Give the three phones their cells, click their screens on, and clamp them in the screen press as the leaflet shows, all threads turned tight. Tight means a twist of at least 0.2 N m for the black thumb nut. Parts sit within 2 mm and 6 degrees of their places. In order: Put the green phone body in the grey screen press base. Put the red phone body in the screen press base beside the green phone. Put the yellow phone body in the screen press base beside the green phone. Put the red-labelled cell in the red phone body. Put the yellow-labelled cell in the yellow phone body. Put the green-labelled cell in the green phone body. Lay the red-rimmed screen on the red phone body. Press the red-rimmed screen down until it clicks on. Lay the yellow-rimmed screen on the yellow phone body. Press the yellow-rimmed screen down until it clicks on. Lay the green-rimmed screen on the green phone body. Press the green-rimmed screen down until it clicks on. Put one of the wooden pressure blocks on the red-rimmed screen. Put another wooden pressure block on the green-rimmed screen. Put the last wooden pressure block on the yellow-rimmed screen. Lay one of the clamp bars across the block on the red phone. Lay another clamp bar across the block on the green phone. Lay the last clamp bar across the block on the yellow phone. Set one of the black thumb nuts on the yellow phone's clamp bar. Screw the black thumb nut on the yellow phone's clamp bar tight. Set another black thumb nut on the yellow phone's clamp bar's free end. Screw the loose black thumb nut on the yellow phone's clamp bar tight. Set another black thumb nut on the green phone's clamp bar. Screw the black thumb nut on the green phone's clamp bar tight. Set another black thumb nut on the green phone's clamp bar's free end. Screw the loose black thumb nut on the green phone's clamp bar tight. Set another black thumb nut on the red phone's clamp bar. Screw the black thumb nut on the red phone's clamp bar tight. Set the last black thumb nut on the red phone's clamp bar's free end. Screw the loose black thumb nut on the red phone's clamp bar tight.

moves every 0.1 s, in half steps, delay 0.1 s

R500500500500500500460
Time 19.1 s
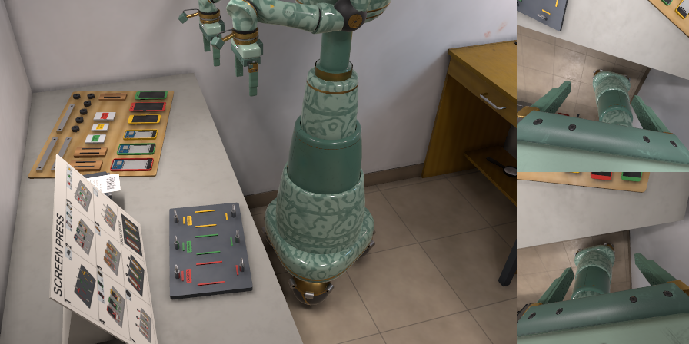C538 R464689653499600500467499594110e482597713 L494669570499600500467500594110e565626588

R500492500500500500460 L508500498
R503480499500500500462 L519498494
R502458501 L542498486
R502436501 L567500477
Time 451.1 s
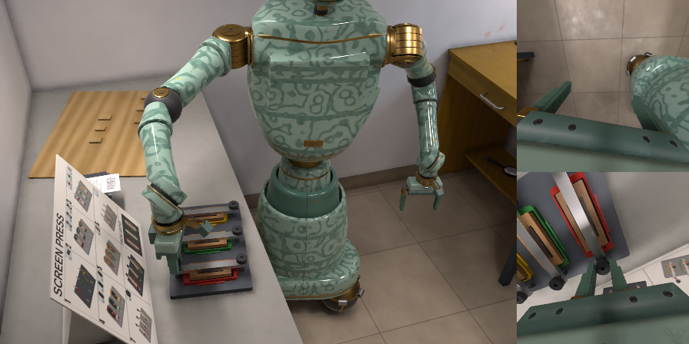C538 R455723451500600500485500401025e446659522 L646807592500600499400500498110e641698642

R500498500500614500500
R500498500500614500500
R500498500502614501500
R500498500502614501500
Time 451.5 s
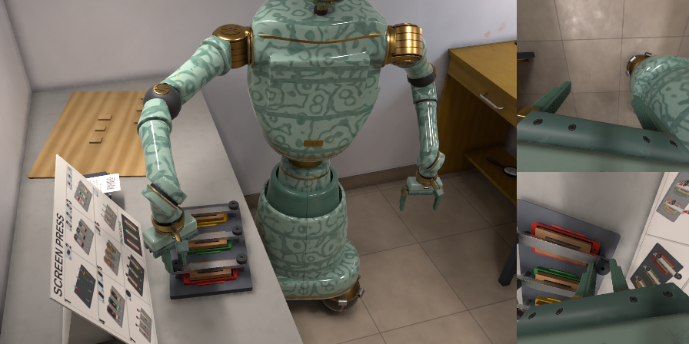C538 R455723451500600500416500445025e445656522 L646807592500600499400500498110e641698642

R501498498502614501500e505484498
R500498500499614502500
R500498500499614502500
R500498500502614501500
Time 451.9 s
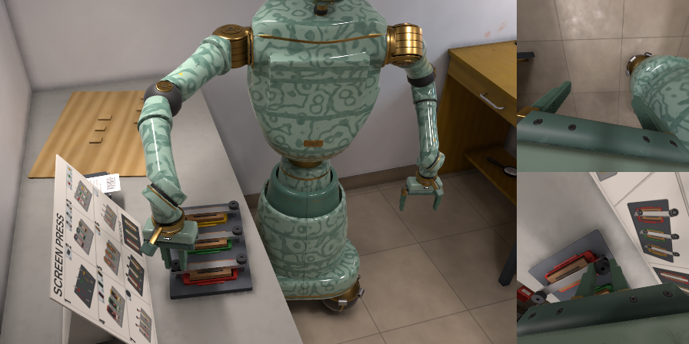C538 R455723451500600500406500535025e446653522 L646807592500600499400499498110e641699642

R500498500502614501500
R498498499501614503500e506486497
R498498499501614503500
R498498499502614501500
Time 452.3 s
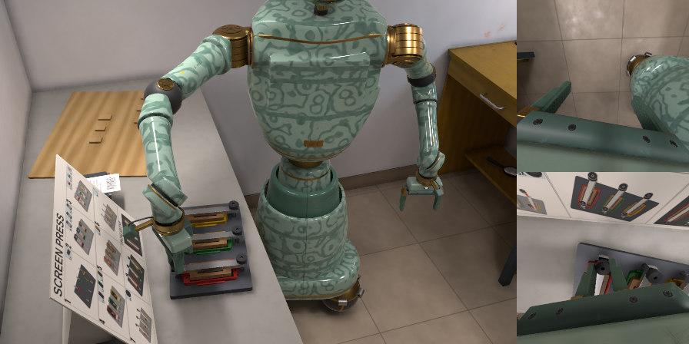C538 R455723451500600500464500593025e447651521 L646807592500600499400499498110e641699642

R500498500500614500500
R499498502499598502510e504482497
R499498502500520500508
R500498500500438500500
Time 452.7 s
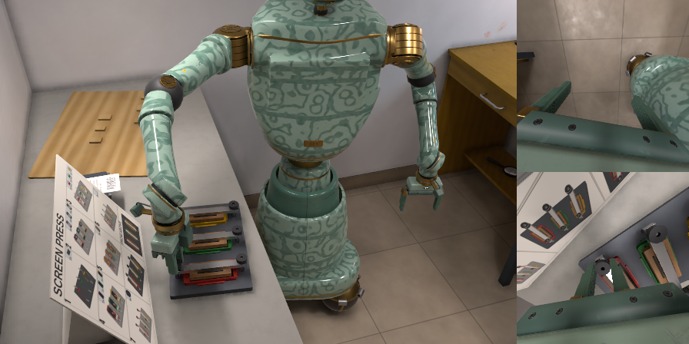C538 R455723451500600500534500594033e448649521 L646807592500600499400500498110e641698642

R499502502500396500500
R500500500500386500500
R500500500500384500500
R500498500498386499500e495508502
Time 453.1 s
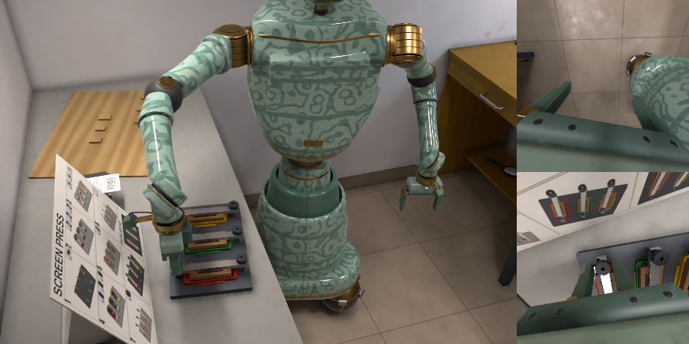C538 R455723451500600500462500592033e447652521 L646807592500600499400500498110e641698642

R499500502498386499500
R500498500499386497500
R500498500500386500500
R500500500500386500500e502508501
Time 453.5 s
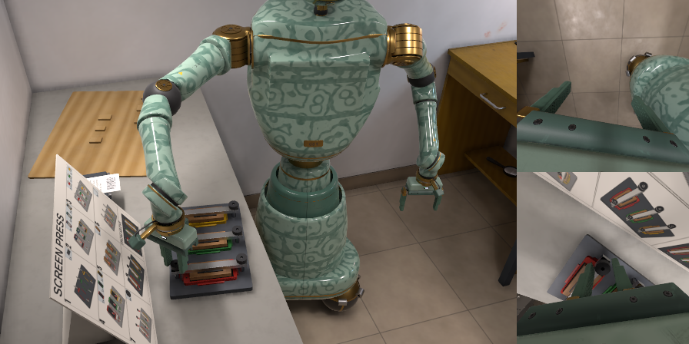C538 R455723451500600500410500543033e446654522 L646807592500600499400500498110e641698642

R500500500500386500500
R502500501500386500500
R501500503498386499500
R499498502498386499500
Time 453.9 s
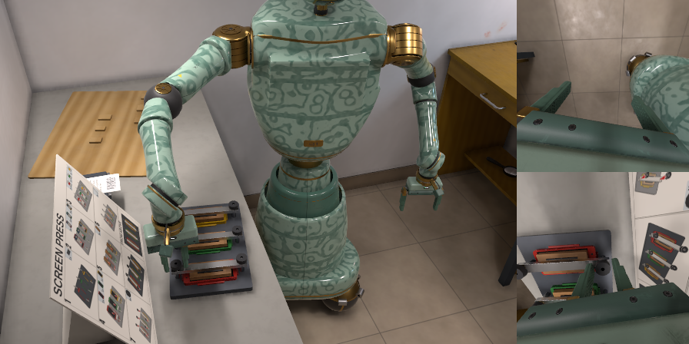C538 R455723451500600500412500452033e446657522 L646807592500600499400499498110e641698642

R498498499500386500500e502504501
R498498499500386500500
R500498500500386500500
R499500502498386499500
